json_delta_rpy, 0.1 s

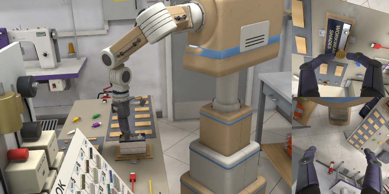R 283 30 527, 0 0 -100, 0 100 0, 126, tips 0 -74 146, 0 74 147. L 18 564 85, 0 0 -100, -94 35 0, 27, tips 0 22 130, 0 -22 131. Base. Camera -804 1058 623, 75 -55 -38, -61 -79 -6

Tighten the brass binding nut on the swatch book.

{"left": {"position": {"x": -0.6, "y": -0.5, "z": 0.3}, "rotation": {"roll": 0.0, "pitch": 0.0, "yaw": 12.1}}}
